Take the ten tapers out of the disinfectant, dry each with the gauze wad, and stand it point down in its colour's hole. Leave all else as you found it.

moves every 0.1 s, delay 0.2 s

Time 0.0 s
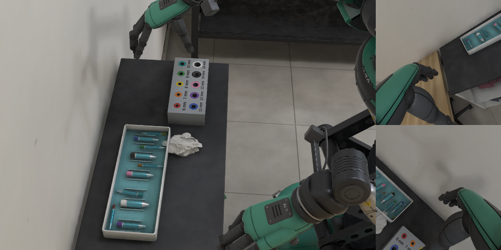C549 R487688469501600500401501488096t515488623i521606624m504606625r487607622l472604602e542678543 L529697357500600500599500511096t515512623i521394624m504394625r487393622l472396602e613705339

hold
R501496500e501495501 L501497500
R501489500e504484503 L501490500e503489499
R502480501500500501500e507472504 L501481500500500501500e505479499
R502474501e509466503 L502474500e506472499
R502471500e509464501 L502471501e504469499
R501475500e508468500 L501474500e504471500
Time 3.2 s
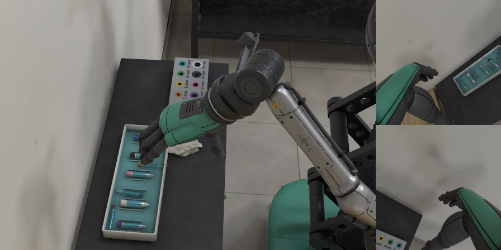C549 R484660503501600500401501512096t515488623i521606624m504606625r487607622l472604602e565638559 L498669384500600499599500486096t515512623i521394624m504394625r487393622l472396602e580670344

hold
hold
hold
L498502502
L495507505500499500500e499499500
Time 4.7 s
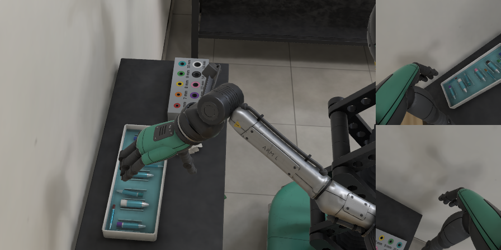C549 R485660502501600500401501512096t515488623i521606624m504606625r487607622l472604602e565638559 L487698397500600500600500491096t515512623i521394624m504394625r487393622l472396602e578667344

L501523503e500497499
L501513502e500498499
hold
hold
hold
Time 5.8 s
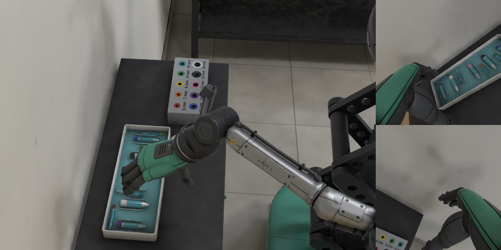C549 R486661502501600499401501511096t515488623i521606624m504606625r487607622l472604602e565639559 L486711399500600500600500492096t515512623i521394624m504394625r487393622l472396602e578666344

R522541489495494500500
R524544488494493500500
R524545487494493500500
R524544487494493500500
R523542488495493500500
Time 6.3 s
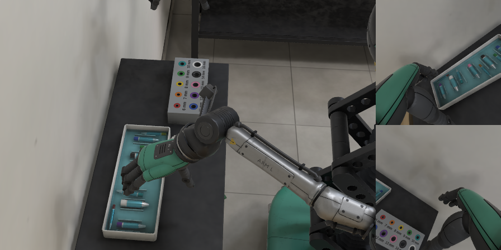C549 R497681496500600491400500501096t515488623i521606624m504606625r487607622l472604602e571648567 L486711399500600500600500492096t515512623i521394624m504394625r487393622l472396602e578666344

R521539489495494500500
R516530492496496500500
R511520495498497500500
R505510498
hold
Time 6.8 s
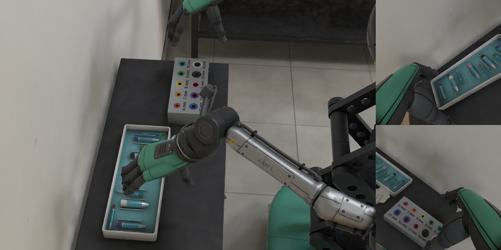C549 R507699491501599483400499491096t515488623i521606624m504606625r487607622l472604602e578658572 L486711399500600500600500492096t515512623i521394624m504394625r487393622l472396602e578666344

hold
R500499500
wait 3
R501499500
hold
R500499500
hold
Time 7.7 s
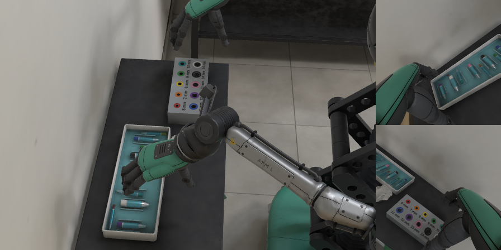C549 R508701490501599483400500490096t515488623i521606624m504606625r487607622l472604602e579659573 L486711399500600500600500492096t515512623i521394624m504394625r487393622l472396602e578666344

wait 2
Ri501500500r500492501l500499501
Ri502500500m501500500r500462496l502480507
Ri502500500m502500500r502437471l505448498
Rm502500500r502447450l507438471
Rr502475452l505460452
Rl502487464
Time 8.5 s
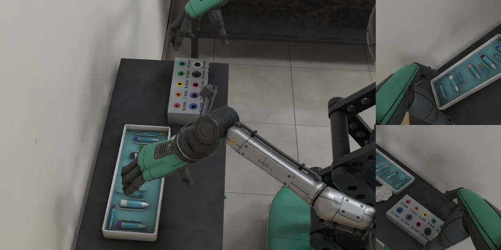C549 R508701490501599483400500490096t515488623i523605624m505606625r488552605l475564607e579659573 L486711399500600500600500492096t515512623i521394624m504394625r487393622l472396602e578666344

Rl500500483
Rr501500498
R500500496t500505501i500491501m500494500r501500498l501501497
R498501489t500511501i500486501m500489500r500500499
R495502478499501500500t500511501i501486500m500488500
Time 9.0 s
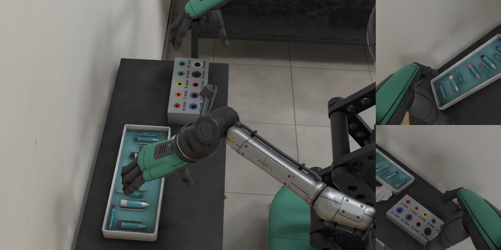C549 R508701490501599483400500490096t515488623i523605624m506606625r490540567l478538561e579659573 L486711399500600500600500492096t515512623i521394624m504394625r487393622l472396602e578666344

R493503467499502500500t500512500i501496500m500488500
R491504457500503499500t500505500i500497500m500495500
R490505451t500505500i500498500m500496500
R489505450500503500500t500507501i500494500m500497500r500500499l500500499
R490505451499504501500t500502500i500499500m500498500r501500500
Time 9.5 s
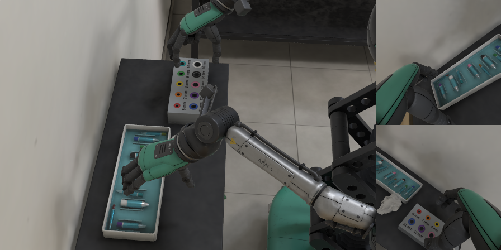C549 R504702475502598483400501493072t515503624i524590625m506590625r490540566l479539560e570661563 L486711399500600500600500492096t515512623i521394624m504394625r487393622l472396602e578666344

R492506456499509501500r501500500
R494510465499516500500r500500501
R496512474498524500500r499500500
R499515482497532501500l500500501
R501516486497537502500e491502460
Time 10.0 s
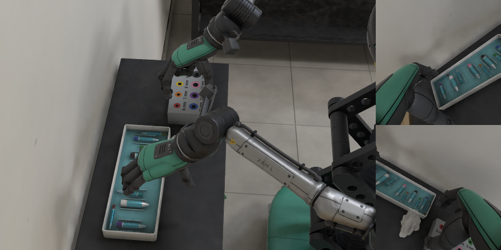C549 R500707453499598481401501511068t515506624i524588625m506588625r490540566l479539559e558664541 L486711399500600500600500492096t515512623i521394624m504394625r487393622l472396602e578666344

R502517488497538501500e491494458
R501516489498537502500e492487456
R500515490498536502500e496491455
R500512492498530502500
R501509494499522501500
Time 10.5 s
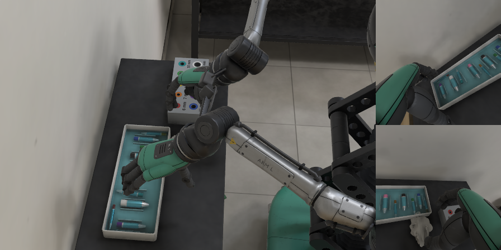C549 R500715446484597483427500568068t515505624i524588625m506588625r490540566l479539560e553664520 L486711399500600500600500492096t515512623i521394624m504394625r487393622l472396602e578666344

R501505497499513501500
hold
R500500500500501500500
hold
hold
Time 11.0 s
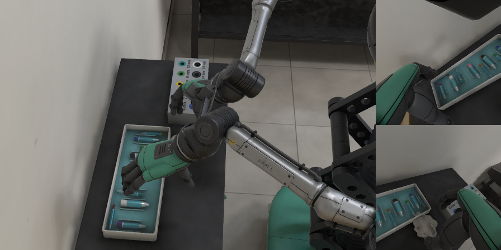C549 R499718444478596486449501586068t515505624i524588625m506588625r490540566l479539560e554664508 L486711399500600500600500492096t515512623i521394624m504394625r487393622l472396602e578666344

R500507500
R500514501
R500521501
R500523500501499500500
R501522500
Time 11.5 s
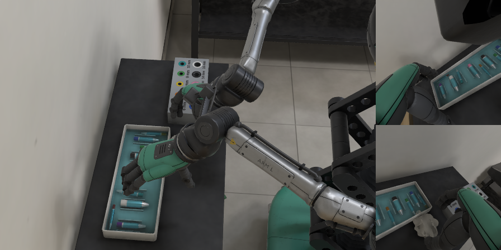C549 R499722444478597486449501586068t515505624i524588625m506588625r490540566l479539560e554665507 L486711399500600500600500492096t515512623i521394624m504394625r487393622l472396602e578666344

R501519500500500500500
R500517501
R500517500
R500514500
R500511500
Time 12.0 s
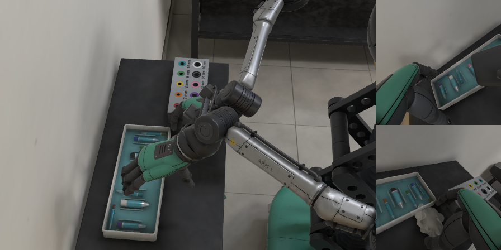C549 R499733444478597487449500586068t515505624i524588625m506588625r490540566l479539560e556670505 L486711399500600500600500492096t515512623i521394624m504394625r487393622l472396602e578666344

R501507500
R501504500
hold
R500501500
hold
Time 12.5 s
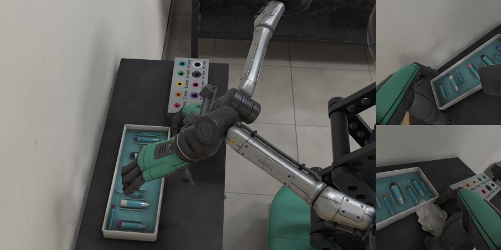C549 R499737444478597487449500586068t515505624i524588625m506588625r490540566l479539560e557672504 L486711399500600500600500492096t515512623i521394624m504394625r487393622l472396602e578666344

hold
Rt500505500i500495500m500495500
hold
R500501500t500505500i500495500
Rt500505500i500495500m500495500
Ri500495500
Rt500504500i500495500m500495500
Rt500504500i500495500m500495500
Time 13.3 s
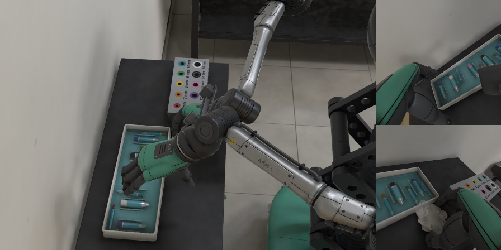C549 R499737444478597487449500586057t515511624i524582625m507585625r490540566l479539560e557672504 L486711399500600500600500492096t515512623i521394624m504394625r487393622l472396602e578666344

Rt500504500i500495500
Rt500504500i500495500m500496501
Rt500504500i500495500m499496501
Ri500495500m499496500
Rt500504500i500495500m499495500
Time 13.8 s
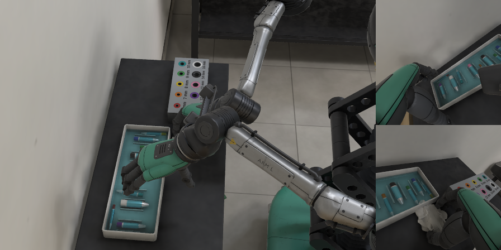C549 R499737444478597487449500586044t515517624i524574625m507579625r490540566l479539560e557672504 L486711399500600500600500492096t515512623i521394624m504394625r487393622l472396602e578666344

Rt500505500i500494500m500495500
Ri500494500
Rt500505500i500493500m500495501
Rt500506499i500492499m500495500
Rt500506500i499492499m500495500
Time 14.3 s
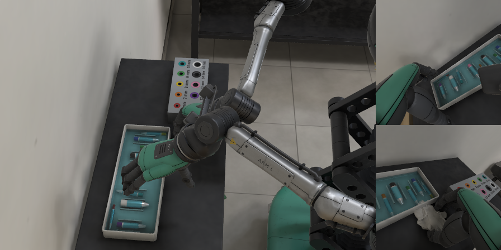C549 R499737444478597487449500586036t515520625i524569626m507574625r490540566l479539560e557672504 L486711399500600500600500492096t515512623i521394624m504394625r487393622l472396602e578666344

Rt500506500i499492499m500495500
Rt501506500i499492499m500495500
Rt501508499i499492499m500495500
Rt501504499i499497499m500495500
Rm500496500
